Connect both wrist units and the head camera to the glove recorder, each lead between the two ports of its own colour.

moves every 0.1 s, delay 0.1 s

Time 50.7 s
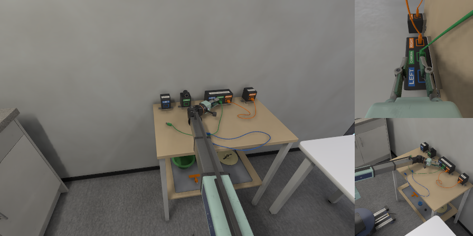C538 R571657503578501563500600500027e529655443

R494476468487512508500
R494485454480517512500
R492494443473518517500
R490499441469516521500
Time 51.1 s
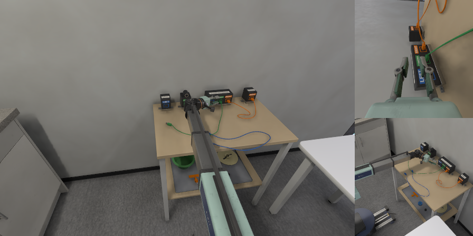C538 R569649492585517550490598485027e524640439

R489502441467512524500
R488503443466507527500
R489504444467502529500
R489504445468497531500
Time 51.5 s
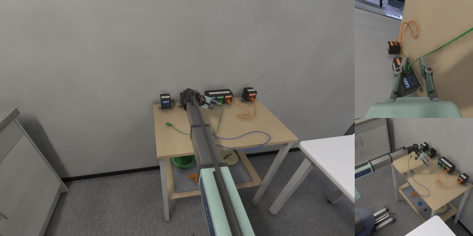C538 R565649473580553527462580454027e522622433

R489505446471493532500
R488505447473489534500
R489505449476485535500
R489505450479482535500
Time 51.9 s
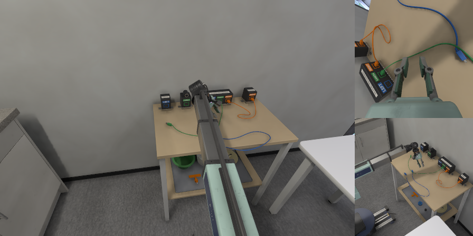C538 R562651455554584509445543429027e531608426

R490505452483478535500
R489505453487476535500
R490506454491474536500
R490507455494473535500
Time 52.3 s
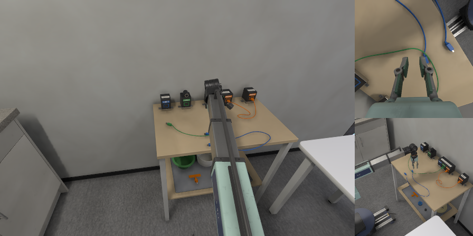C538 R558653439516599499455507411027e546601416

R491507456497472535500
R491508458500471534500
R491509461503473532500
R492510466505475528500
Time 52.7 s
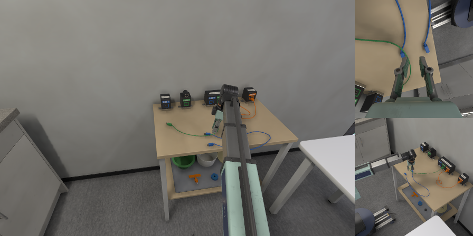C538 R555655424478597494487492401027e562603404

R494510474506480523500
R496510482505484517500
R497508489504489512500
R498507494503492508500
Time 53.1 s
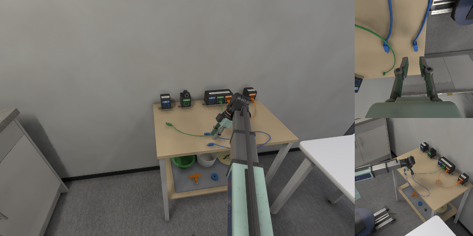C538 R553658416455589492512497401027e573610396

hold
R500502499
R500501500
hold
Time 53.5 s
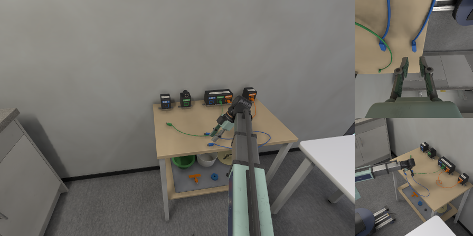C538 R553660415451587492517500401027e575613395

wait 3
R500504500500499500500
R500509499500498500500
R500517499499496500500
R500523499499495500500
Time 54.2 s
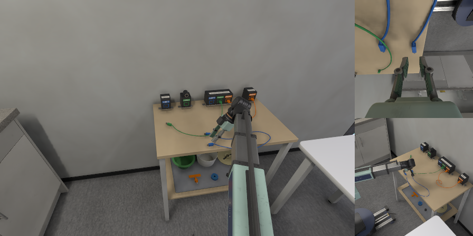C538 R553662415451587491518500402027e575614395

R500524500499495500500
R500521500500497500500
R500516500
R500511500
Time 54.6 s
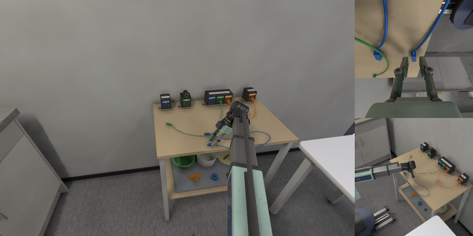C538 R553669414451587488523499403027e575620397

R500506500
hold
hold
R500500500500500500473
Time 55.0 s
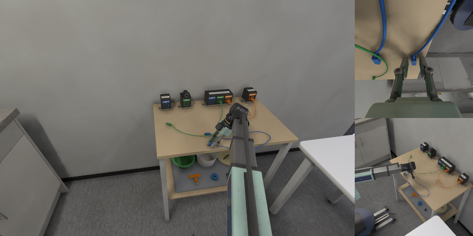C538 R553671414452587488523499403027e575623397

hold
hold
hold
hold
hold
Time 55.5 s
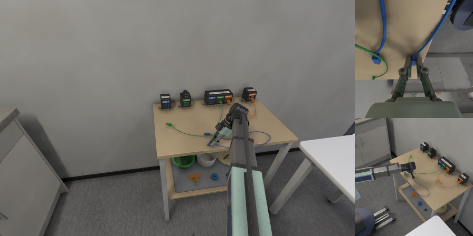C538 R553671414451587488523499403011e575623397

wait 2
R500495500
R500489502
R501480506
R502473512499501498500
R504469522497506492500
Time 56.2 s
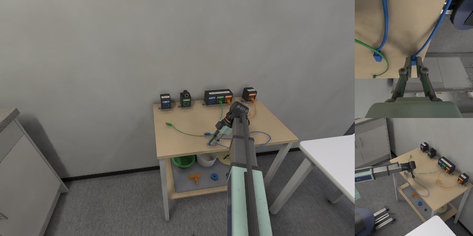C538 R553668415452587488523499403011e575620397

R505470532495512485500
R506475537494518479500
R507482537494521474500
R508487536495523471500
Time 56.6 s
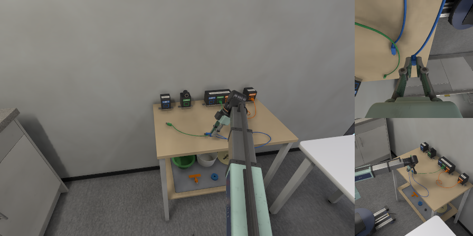C538 R554659424462592489512493401011e571609406

R507490536497524470500
R507492536500524469500
R507495537503524469500
R508496538506523469500
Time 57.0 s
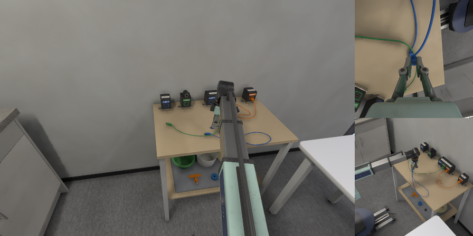C538 R556655436492599491482489402011e559602416

R508497539508522469500
R508498539511520469500
R507499540513519469500
R507500541516517469500
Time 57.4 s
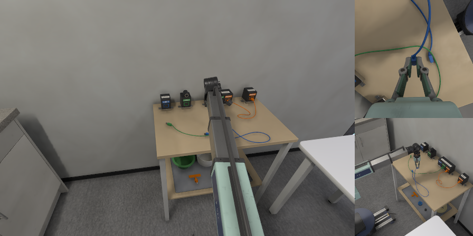C538 R559654449525597497457508410011e544602426

R507501542519515470500
R507502542522512470500
R507503543524510471500
R507504543526507472500
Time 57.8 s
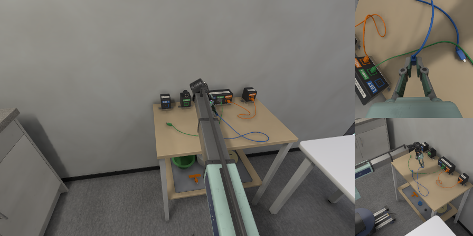C538 R561654462557582507450542424011e531610433

R506505544528504474500
R506507544530500476500
R505508545531497477500
R505510545531494479500
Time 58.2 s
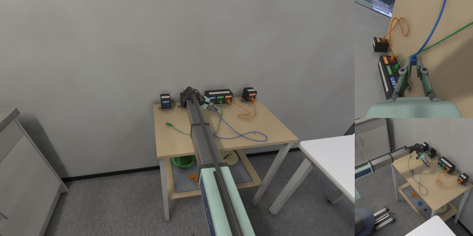C538 R563655477579556524463576446011e521624438

R504512545531491480500
R503513541529488483500
R501515537526486486500
R500515530521486490500
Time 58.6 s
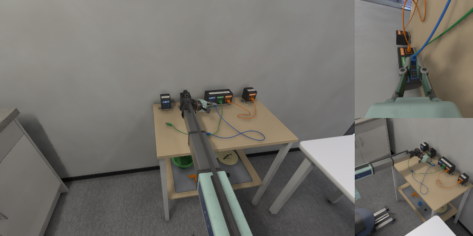C538 R564659492586524546486596475011e519643441

R500514523517488492500
R499512516512490495500
R499509510508493496500
hold
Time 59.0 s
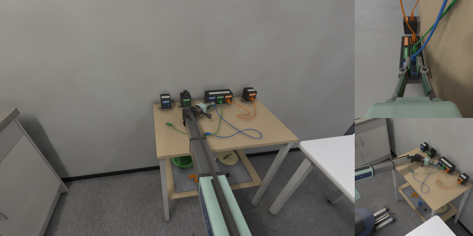C538 R564663500579504561498600496011e522657441

R500503502502498499500
R500500501
hold
hold
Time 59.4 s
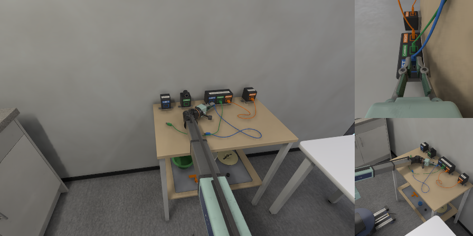C538 R564665502577500564500600500011e523661441

R500500500
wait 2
R499500503
R498500506
R498500508
R498500509
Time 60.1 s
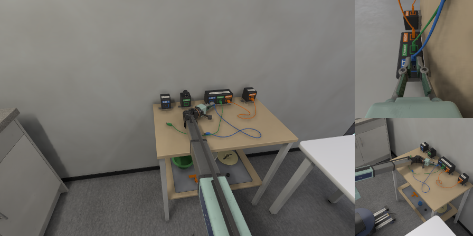C538 R564665503577500564500600500011e523661442

R498500508
R498500508
R499500509500499500500
R499500510
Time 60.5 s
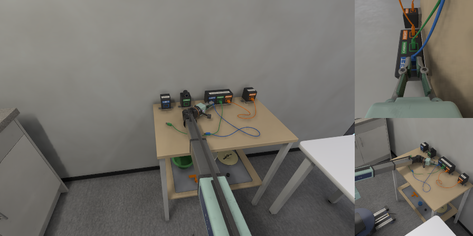C538 R563665506577500564500600500011e522661445

R499500511500498500500
R499500513
R499500512
hold
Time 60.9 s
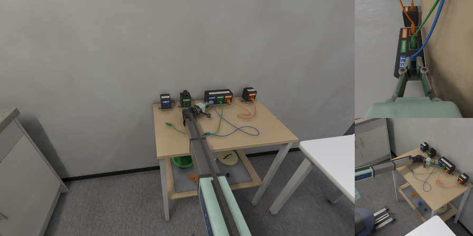C538 R563665508577501564500600499011e522661447

hold
R500500509500495500500
R500500510500494500500
R499500510500497500500
R498500511500502499500
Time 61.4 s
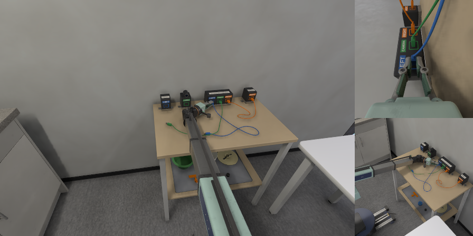C538 R563665508576501565500600500011e522661447

R498500511500502499500
R499500510500498499500
R500500510500495500500
hold
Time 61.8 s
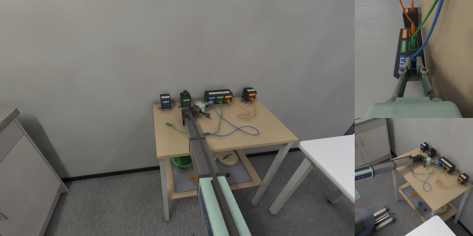C538 R563665508578500562500600500011e521661448

hold
R499500510
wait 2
R499500506500498499500
R500500502500499499500
R500500500
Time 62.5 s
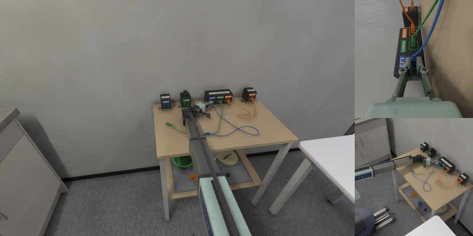C538 R563665508577501563500600500011e521661448

R500500499500499500500
R500500499
R500500499
hold
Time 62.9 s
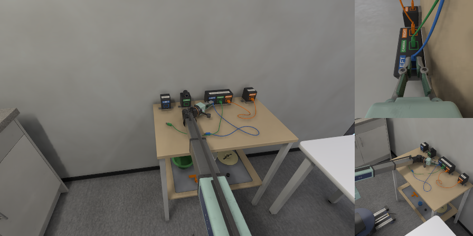C538 R563665507577500564500600500011e522661447

hold
R500500499500500500516
hold
hold
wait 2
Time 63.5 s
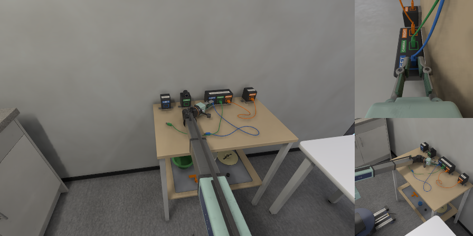C538 R563665507577500564500600500027e522661447

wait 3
R495499496
R490498492
R485497488
R484494487
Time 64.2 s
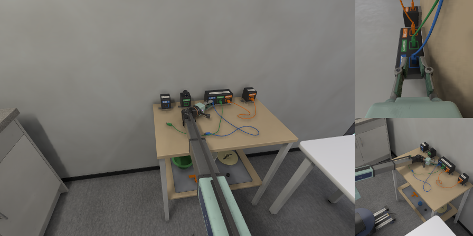C538 R561665506577500564500600500027e521661445

R486485488
R488476490
R482473487499501502500
R474477482497502505500
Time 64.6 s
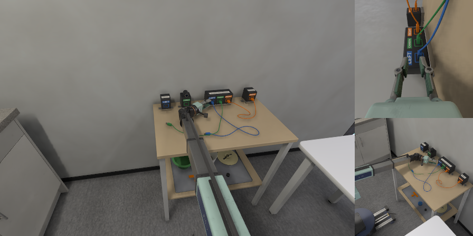C538 R556660502577500564500600500027e517657441

R462483474492505512500
R456489469486507520500
R452494467480507527500
R452497467477505531500
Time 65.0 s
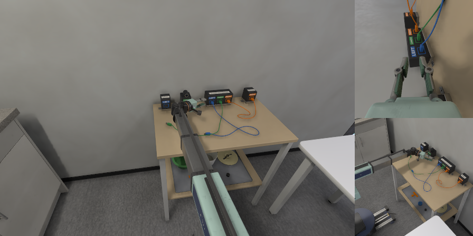C538 R545654493579518558485598490027e507644436

R453499468476502533500
R452500469477498533500
R453501469478494534500
R454501470479490534500
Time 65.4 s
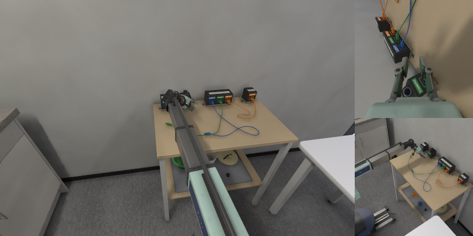C538 R529654482566559547452581466027e498623432

R455502470480486535500
R455502471482484535500
R456503472485481535500
R457503473488479534500
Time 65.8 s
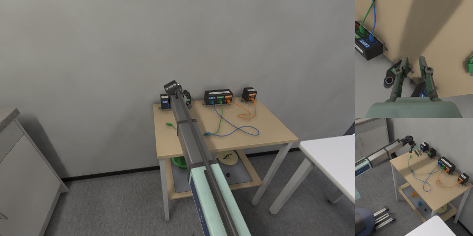C538 R514654472531588537434548442027e501608428

R458505473491477534500
R460506474493477533500
R464507477496478531500
R469508481498480527500
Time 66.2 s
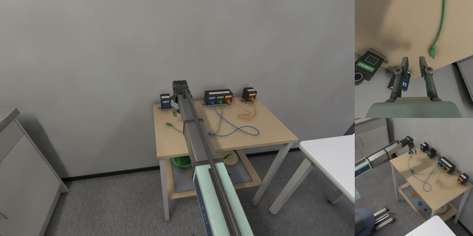C538 R500656463487595529439516422027e510605423

R478509486500484521500
R485510491500488516500
R492509495500492511500
R497507498500495508500
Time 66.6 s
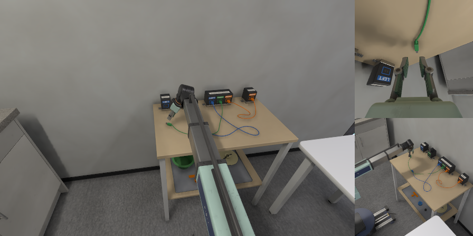C538 R492659458460589523453502412027e518610420

R499505499
hold
hold
hold
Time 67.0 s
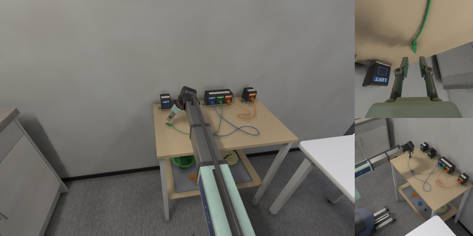C538 R492660458455587522455500411027e520613421

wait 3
R500504499500499500500
R499509499
R499516498500498500500
R499522499
R499523499501498499500
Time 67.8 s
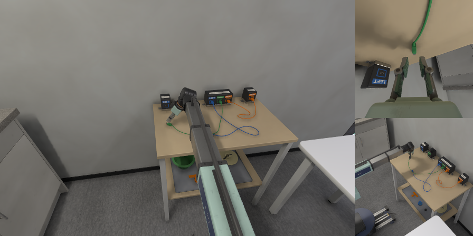C538 R491663458455587521456499410027e520615421

R500521499
R500516499
R500511500500500500500
hold
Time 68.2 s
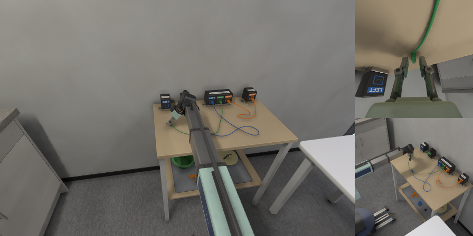C538 R491670457455587521458501409027e520621420

hold
hold
R500500500500500500473
hold
hold
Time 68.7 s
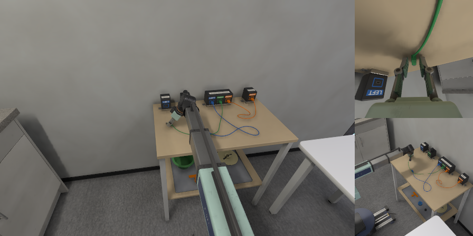C538 R491671457455587521458500409027e520622420

hold
hold
hold
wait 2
R502494499
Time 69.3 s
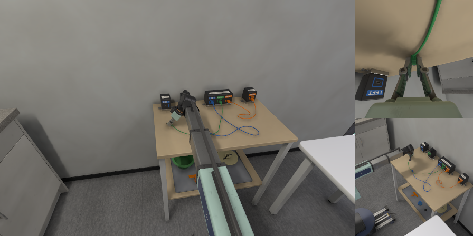C538 R491671457455587521458500409011e520622420

R505487498
R511474496500501499500
R517463494499502498500
R523451492498504492500
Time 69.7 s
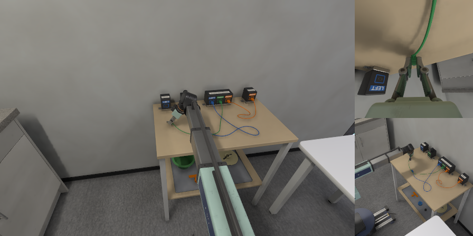C538 R493666457456587521457501410011e521619420

R529444492498507486500
R531442492498512479500
R532444493499515474500
R532446494500517471500
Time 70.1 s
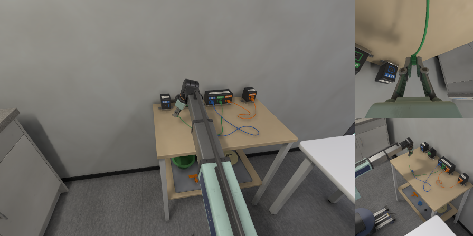C538 R502648454472593523450506414011e522602417

R532447496502517470500
R533446498504517470500
R533446500507516470500
R532447504509515470500
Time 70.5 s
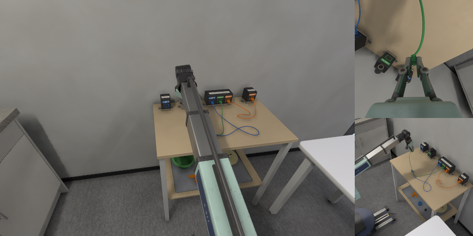C538 R513631453509596527440527425011e514584414

R531449508510513471500
R526457515511511474500
R520468522511509478500
R510485531512508480500
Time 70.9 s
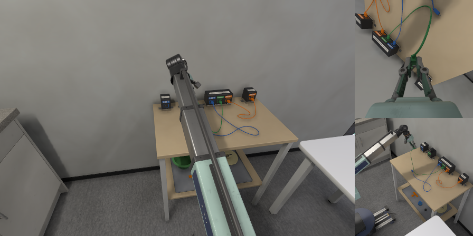C538 R523614456542584534442553438011e506575413

R502501537513507479500
R495519541516506478500
R490531541518504476500
R487540539521503475500
